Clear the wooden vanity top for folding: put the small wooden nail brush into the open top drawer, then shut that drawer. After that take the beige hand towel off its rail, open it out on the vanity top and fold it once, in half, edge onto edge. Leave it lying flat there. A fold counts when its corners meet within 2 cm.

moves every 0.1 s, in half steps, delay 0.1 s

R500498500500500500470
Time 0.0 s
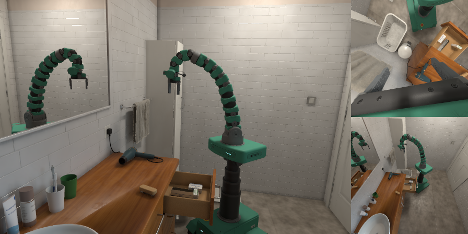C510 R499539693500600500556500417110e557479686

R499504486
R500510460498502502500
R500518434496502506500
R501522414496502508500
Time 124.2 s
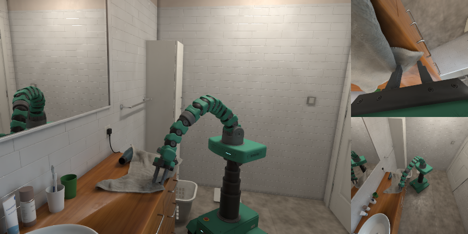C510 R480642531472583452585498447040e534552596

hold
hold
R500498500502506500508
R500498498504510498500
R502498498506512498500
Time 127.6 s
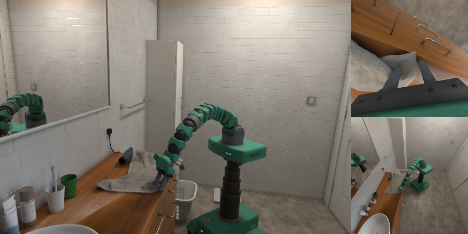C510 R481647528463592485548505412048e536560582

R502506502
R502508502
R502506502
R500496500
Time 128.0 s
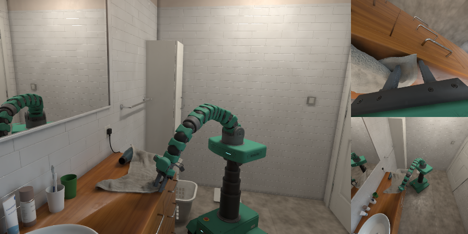C510 R481648528462591485548505412048e536561582

hold
hold
R502498502
hold
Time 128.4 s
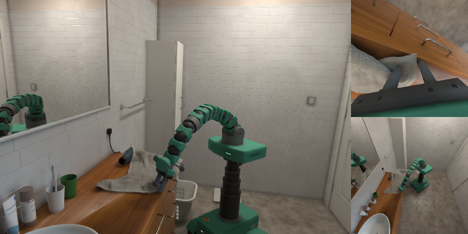C510 R481648528463592485548505412048e536561582

hold
hold
R500500500
R500502500500500500490
hold
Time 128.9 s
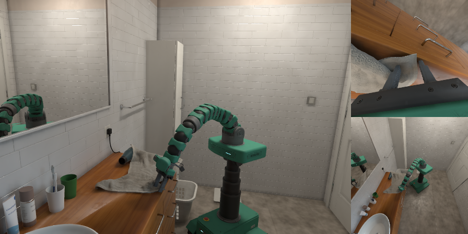C510 R481648528463592485548505412048e536561582

hold
R502502500
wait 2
R502504500500500500490
hold
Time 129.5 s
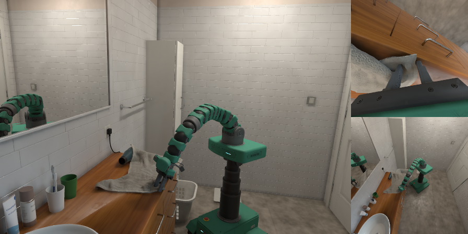C510 R481648528462591485548506412038e536561582

hold
R502504498498500498497
hold
hold
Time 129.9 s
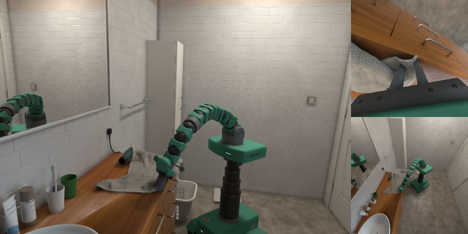C510 R481648528462591485548506412026e536561582

R502504500500500500490
R502504500500500500490
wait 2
R504504498500500498491
R504504498500500498491
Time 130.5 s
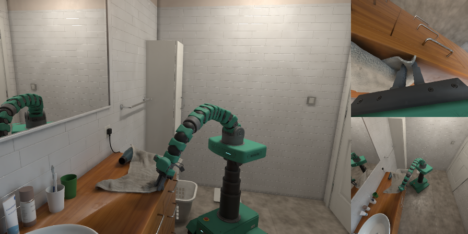C510 R481648528462591486548506412017e536561582

R502504500498500498491
hold
hold
hold
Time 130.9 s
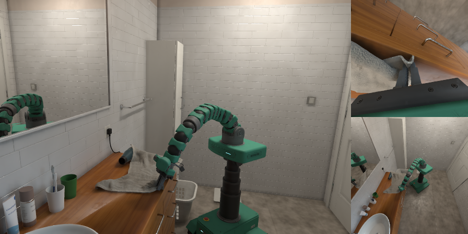C510 R481648528462591485548505412008e536561582

hold
hold
hold
hold
R502504500
hold
hold
hold
hold
hold
hold
hold
hold
hold
hold
R502506500
hold
R502504500
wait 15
R502506500
hold
R502504500
hold
hold
hold
hold
hold
hold
hold
hold
hold
hold
hold
hold
hold
hold
R503486486496494502500
R504472470492490502500
R504466462490490505500
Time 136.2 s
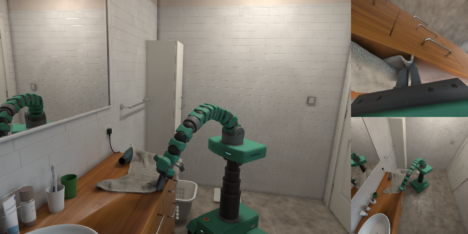C510 R481646526462591482550504414007e537560582

R504466458488490507500
R503472448487490511500
R499482440485490515500
R496492434485492517500
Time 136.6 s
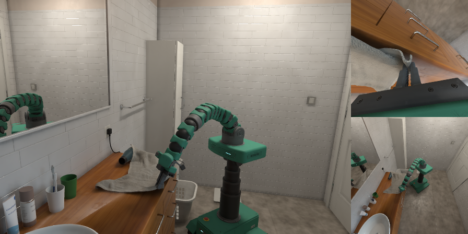C510 R481641517459587473556501417007e538559581

R494492432485494517500
R494498432485494519500
R492502434485494519500
R494496432485494519500
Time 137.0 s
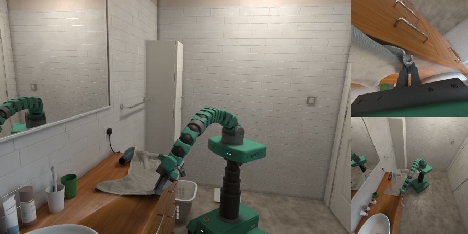C510 R480640502450578462560499420007e540567576

R494498434485494519500
R495502436487496517500
R493504444489496515500
R492512458493498510500
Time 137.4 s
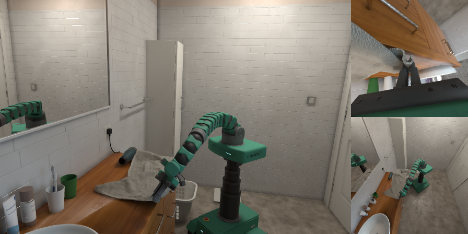C510 R479640487443567453563500423007e541580571

R494516472494500506500
R495518474496500506500e509546479
R495522480e511538477
Re507524488
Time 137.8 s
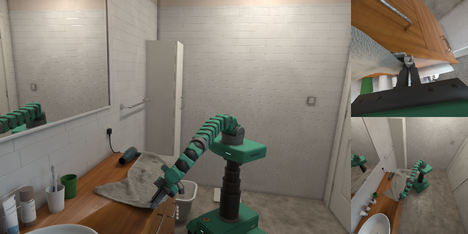C510 R477645479440562450564500423007e543594565

R498498498
hold
hold
hold
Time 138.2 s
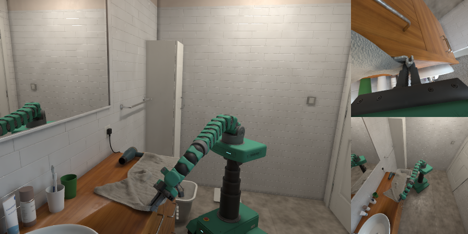C510 R477645478440562450564500423007e543595564

hold
hold
R502500502
hold
hold
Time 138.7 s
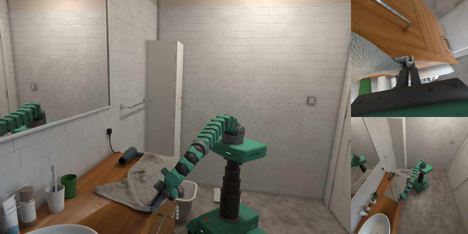C510 R477646478440562450564500423007e543596564

hold
R490498505
R480500507e490494501
R478502509e490492501
R484498505500500500528e496496496
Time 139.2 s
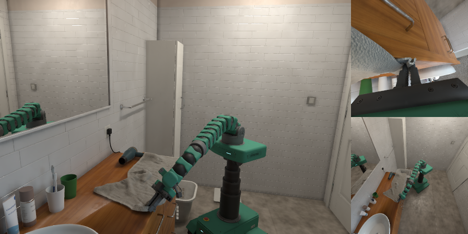C510 R474647479440562450564500423007e542595564

R486498505e496504498
hold
hold
R502494500500498500509
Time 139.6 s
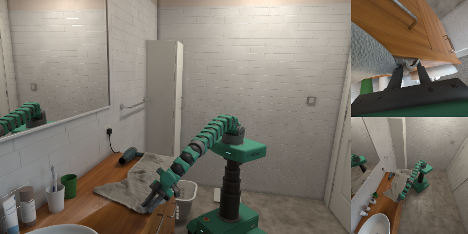C510 R472647480440562450564500423035e541595564

R506478506502496498500
R509458516504494496500
R510444528506492494500
R508442536508492494500
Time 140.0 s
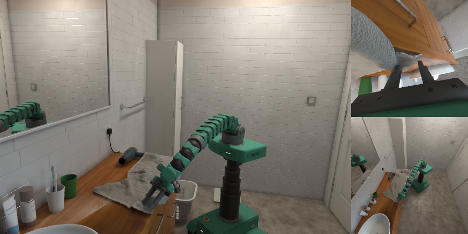C510 R473640483443565449567500426044e540581567

R507448552510492491500
R504458568513490489500
R497470586517490489500
R495478596519490489500
